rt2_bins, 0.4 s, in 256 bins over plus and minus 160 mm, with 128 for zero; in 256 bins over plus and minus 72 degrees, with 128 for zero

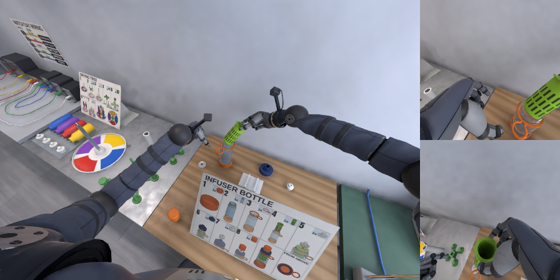R 650 -27 275, -13 81 -58, 93 -11 -35, 36, tips 15 10 125, 15 79 126, 6 44 69, -10 41 61, -21 40 55. L 588 130 228, 26 -45 -86, -86 -51 0, 46, tips 15 -5 124, 15 -88 125, 6 -43 74, -9 -40 66, -21 -39 59. Base. Camera 127 16 751, 65 13 -75, 20 -98 0

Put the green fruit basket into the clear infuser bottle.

0 129 126 147 120 124 128 197 128 128 128 128 128 128 128 128 128 128 128 128 128 128 128 119 156 118 130 128 131 133 128 128 128 128 128 128 128 128 128 128 128 128 128 128 128 128 128 128
